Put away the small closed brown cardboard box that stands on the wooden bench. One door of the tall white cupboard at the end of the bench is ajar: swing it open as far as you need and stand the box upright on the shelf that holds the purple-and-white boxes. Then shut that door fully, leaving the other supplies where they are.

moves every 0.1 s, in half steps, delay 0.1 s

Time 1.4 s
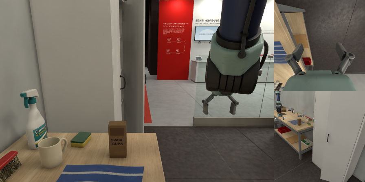C515 R584567413500600500600500499096e553514344

hold
B501499500
B504498502
B509495504
B514492506
B519489507
B524487509
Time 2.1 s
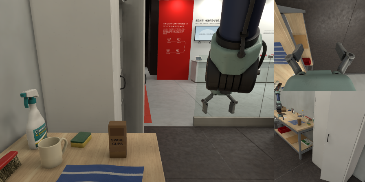C515 R585567417500600500600500500096e554514347

B528485510
B531482512
B536479514
B541477516
B545476517
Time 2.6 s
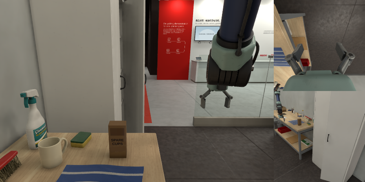C515 R589567436500600500600500505096e562514367

B548474519
B551472520
B553471521
B557469522
B559468522
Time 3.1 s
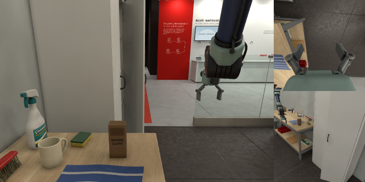C515 R592568463500600500599500511096e569514390

B562466524
B563465525
B564464525
B567463526
B568464526
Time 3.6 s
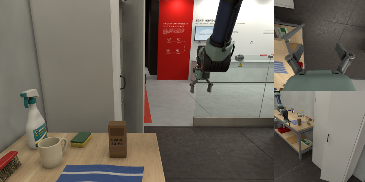C515 R595567500500600500598500519096e579514425

B569463527
B567463526
B569462527
B570462526
B569463526
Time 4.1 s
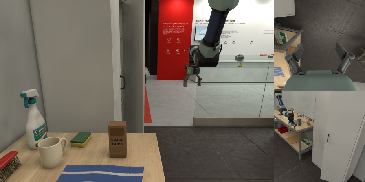C515 R594567541500600500596500529096e585514465

B566464525
B565465526
B564465525
B561467524
B559468523
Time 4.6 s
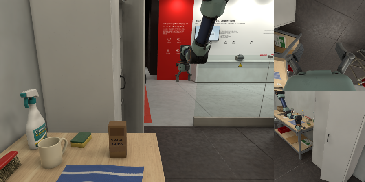C515 R589567581500600500593500538096e587514504

B558468522
B553470520
B551472520
B548474519
B545476517
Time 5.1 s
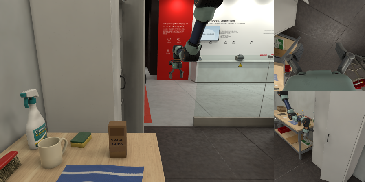C515 R583567613500600500590500545096e586514537

B540477515
B536480514
B532482513
B528484511
B523487509
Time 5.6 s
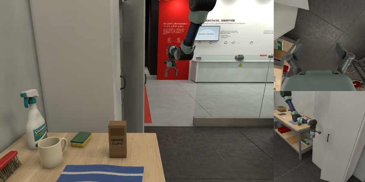C515 R576567636500600500587500550096e584514560

B519490507
B514492505
B509494504
B504497502
hold
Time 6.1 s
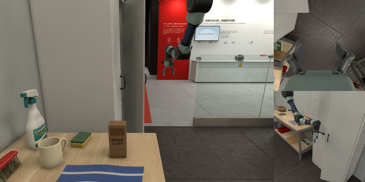C515 R573567646500600500586500552096e583514570

hold
R500502500
R500508500e500508500
R500518500e500518500
R500530500e500532500
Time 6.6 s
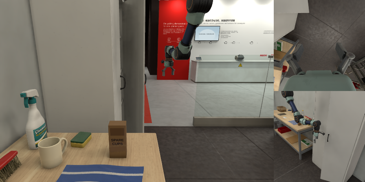C515 R573568646500600500586500552096e583514571

R500538500e500540500
R500548500e500544500
R500556500e500544500
R500550500e500544500
R500544500e500544500
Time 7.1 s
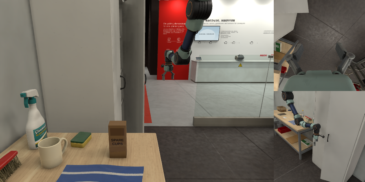C515 R573579646500600500586500552096e583524571

R500542500e500544500
R500544500e500542500
R500542500e500542500
R500542500e500542500
R500540500e500542500
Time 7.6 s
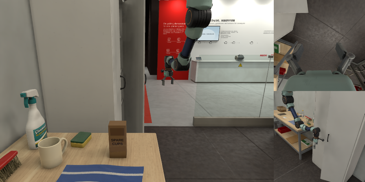C515 R573591646500600500586500552096e583535571

R500542500e500542500
R500540500e500542500
R500540500e500542500
R500542500e500542500
R500542500e500542500
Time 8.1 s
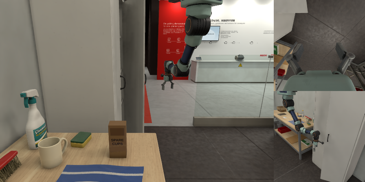C515 R573601646500600500586500552096e583546571

R500542500e500542500
R500540500e500542500
R500542500e500544500
R500536500e500544500
R500528500e500540502
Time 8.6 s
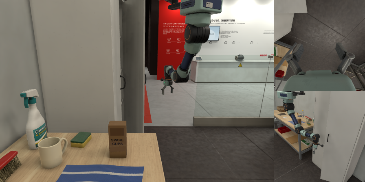C515 R573612646500600500586500552096e583557571

R500514500e500524500
hold
hold
hold
R500502500
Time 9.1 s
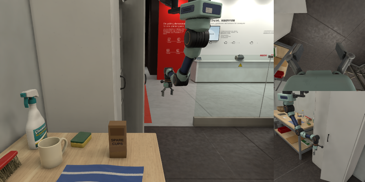C515 R573616646500600500586500552096e583563571

hold
R492502497502500502494
R479502488509500505500
R461506476515500510481
R442508466524500513500
R429510462530500517480
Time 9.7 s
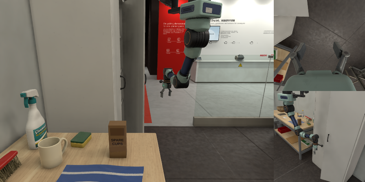C515 R568617643495600508586500552079e583566566

R420510457532498518500
R420510457533498520478
R418508455533500522500
R420508457533500520477
R418508455533498520500
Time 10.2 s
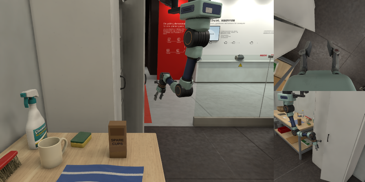C515 R547619632479591535586500552048e583576542

R420508457533498522478
R420508457535500522500
R421508459535500520480
R419506463535500520500
R420502483533500520484
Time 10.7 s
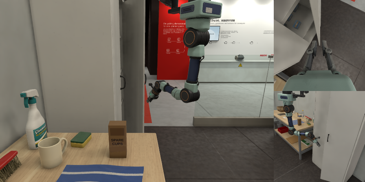C515 R527620621465573559586499552011e587579523

R420496507531500521500
R426490537528500519500
R434488558524500515500
R448486572519502512500
R461486579517502510500
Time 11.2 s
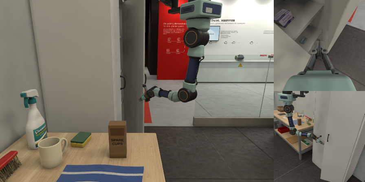C515 R507618630456549575586500551000e582578529

R488488570513500507500
R525494556506500503500
R551498542502498502500
R560500535
R561500537502496500500
